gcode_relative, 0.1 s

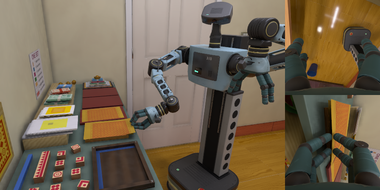R 605 16 -13, 86 -30 -41, 38 -13 91, 2, tips 19 -9 131, 19 9 131, -19 8 131, -19 -10 131. L 367 436 235, 0 0 -100, 0 -100 0, 112, tips 19 66 131, 19 -66 131, -19 -66 131, -19 66 131. Base. Camera 1050 810 472, -50 -80 -34, -85 53 1

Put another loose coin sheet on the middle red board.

T1 G91 G1 X-4.4 Y0.6 Z10.7 A0.0 B0.0 C0.0 S0.0
T1 M100 (thumb) 0.0 1.4 0.0
T1 M100 (index) 0.0 -1.2 0.0
T1 M100 (middle) 0.0 -1.5 0.0
T1 M100 (ring) 0.0 2.2 0.0
